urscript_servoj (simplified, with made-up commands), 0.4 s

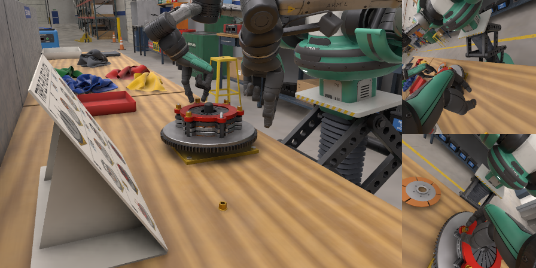R joints 109 22 -108 77 132 -102 -128, 447 -81 120, 0 1 -100, -100 0 0, 10, tips 18 29 125, 16 64 126, 7 45 64, -10 41 57, -22 40 52. L joints 119 61 -114 86 136 -96 -106, 447 288 160, 0 0 -100, 63 78 0, 9, tips 15 -29 125, 15 -64 125, 6 -43 75, -10 -40 66, -21 -39 60. Torso joints 229. Base. Camera 797 820 342, -35 -88 -32, -93 37 -1
right: servoj([1.8989, 0.3837, -1.8767, 1.3360, 2.3066, -1.7878, -2.2338])
right: rq_move(228)
right: set_thumb([0.018, 0.029, 0.125])
right: set_index([0.016, 0.064, 0.126])
right: set_middle([0.007, 0.045, 0.064])
right: set_ring([-0.010, 0.041, 0.057])
right: set_little([-0.022, 0.040, 0.052])
left: servoj([2.0799, 1.0573, -1.9836, 1.5036, 2.3774, -1.6711, -1.8427])
left: rq_move(230)
left: set_thumb([0.015, -0.029, 0.125])
left: set_index([0.015, -0.064, 0.125])
left: set_middle([0.006, -0.043, 0.075])
left: set_ring([-0.010, -0.040, 0.066])
left: set_little([-0.021, -0.039, 0.060])
set_torso([0.229])
set_base([0.000, 0.000, 0.0000])

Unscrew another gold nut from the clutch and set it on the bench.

right: servoj([1.9558, 0.6590, -1.9271, 1.5696, 2.4346, -1.3170, -1.5789])
right: rq_move(230)
right: set_thumb([0.016, 0.030, 0.125])
right: set_index([0.015, 0.064, 0.126])
right: set_middle([0.006, 0.044, 0.073])
right: set_ring([-0.010, 0.041, 0.065])
right: set_little([-0.021, 0.039, 0.057])
left: servoj([2.0805, 1.0571, -1.9835, 1.5032, 2.3776, -1.6720, -1.8425])
left: rq_move(231)
left: set_thumb([0.015, -0.029, 0.124])
left: set_middle([0.006, -0.044, 0.074])
set_base([0.000, 0.000, -0.0001])
